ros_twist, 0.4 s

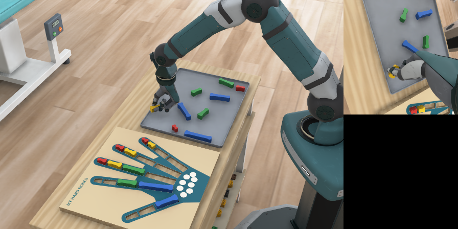R 482 -342 42, 60 -4 -80, -80 5 -60, 0, tips 47 44 120, 21 46 120, 5 41 64. Base. Camera 727 819 1001, -19 -75 -64, -97 25 0

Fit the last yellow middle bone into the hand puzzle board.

twist: {linear: {x: 0.000, y: 0.000, z: 0.014}, angular: {x: 0.00, y: 0.00, z: 0.00}}
gripper: {position: 0.000}
thumb: {thumb_x: 0.000, thumb_y: 0.000, thumb_z: 0.000}
index: {index_x: 0.000, index_y: 0.000, index_z: 0.000}
middle: {middle_x: 0.000, middle_y: 0.000, middle_z: 0.000}
cmd_vel: {linear: {x: 0.000, y: 0.000}, angular: {z: 0.000}}
